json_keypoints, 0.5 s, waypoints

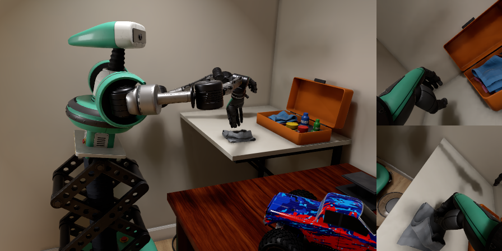R 586 -66 54, 3 -27 -96, 16 95 -26, 0, tips 15 42 124, 21 52 126, 4 50 125, -13 51 122, -28 53 109. L 803 154 144, 54 0 -84, -84 1 -54, 35, tips 15 -22 124, 22 -72 125, 4 -72 125, -13 -72 122, -28 -74 109. Base. Camera -102 -1298 498, 33 89 -31, 94 -35 1
{"right": {"points": [582.4, -33.4, 169.7, 584.6, -75.1, 56.7, 587.9, -56.1, 51.5], "thumb": [14.7, 42.4, 124.4], "index": [20.8, 52.3, 126.1], "middle": [3.7, 50.1, 125.3], "ring": [-12.6, 51.4, 121.8], "little": [-27.6, 52.6, 108.9]}, "left": {"points": [737.7, 154.2, 245.0, 779.7, 153.9, 129.3, 825.6, 153.4, 158.9], "thumb": [15.5, -22.1, 124.3], "index": [21.5, -71.7, 125.4], "middle": [3.8, -71.7, 125.1], "ring": [-12.6, -71.6, 121.6], "little": [-27.8, -73.6, 108.9]}, "base": [0.0, 0.0, 0.000]}

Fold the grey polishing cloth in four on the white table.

{"right": {"points": [584.2, -34.2, 159.7, 586.5, -75.8, 46.7, 589.8, -56.8, 41.5], "thumb": [14.9, 45.2, 123.6], "index": [20.9, 48.4, 124.4], "middle": [4.2, 48.6, 124.5], "ring": [-12.6, 51.6, 121.8]}, "left": {"points": [737.4, 154.6, 245.3, 779.7, 154.3, 129.8, 825.4, 154.0, 159.3], "middle": [3.7, -71.9, 124.8], "ring": [-12.4, -72.0, 121.8], "little": [-28.0, -73.6, 109.2]}, "base": [0.0, 0.1, 0.000]}
